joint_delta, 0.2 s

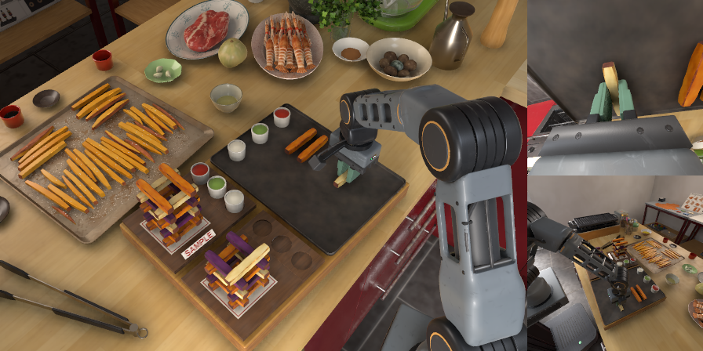R joints 45 29 103 1 48 -119, 387 -324 68, 1 0 -100, 96 -27 1, 14. Torso joints 535. Camera 196 384 930, 31 -54 -78, -87 -49 -1

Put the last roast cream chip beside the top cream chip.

R489470502499528511498
